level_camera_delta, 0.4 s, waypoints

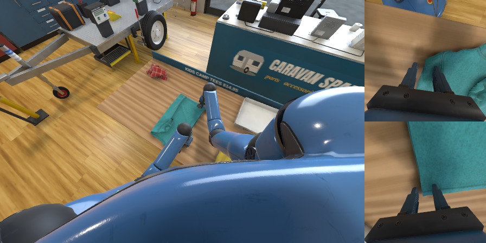R 176 787 539, 4 100 6, -84 0 54, 36. L 12 787 252, 0 100 0, -85 0 53, 40. Base. Head -18 62. Camera 807, 0 88 47, 100 0 0

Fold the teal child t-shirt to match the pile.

R500504500 L500504500 B500500500
